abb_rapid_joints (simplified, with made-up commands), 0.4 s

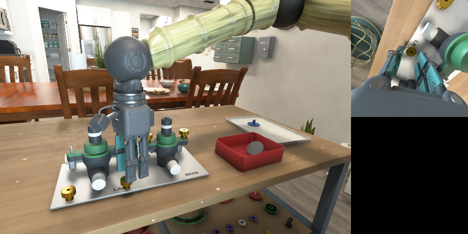R joints 106 -2 71 95 105 70 -1, 594 284 857, -1 0 -100, 100 5 -1, 38. Torso joints 567. Camera 221 424 1105, 79 -53 -31, -55 -83 4
MoveAbsJ [105.6,-1.7,71.2,95.1,105.1,69.9,-1.5], v10, fine, tool0;
g_MoveTo 38.2;
Set_torso [566.8];

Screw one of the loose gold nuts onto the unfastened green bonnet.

MoveAbsJ [104.9,-2.0,70.4,95.1,104.3,69.1,-1.2], v40, fine, tool0;
